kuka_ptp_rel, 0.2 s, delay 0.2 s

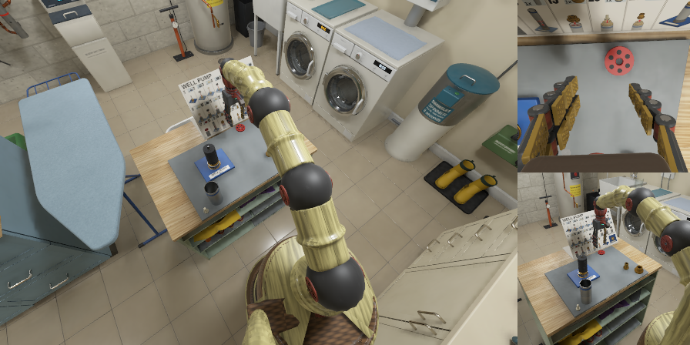R joints -10 59 11 44 0 66 -14, 833 148 925, -1 0 -100, 42 -91 0, 65. Torso joints 258. Camera 48 181 1732, 48 -9 -87, -19 -98 0

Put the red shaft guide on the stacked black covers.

PTP_REL {A1 0.24, A2 2.48, A3 -0.42, A4 -1.76, A5 -0.02, A6 -0.34, A7 -0.23}
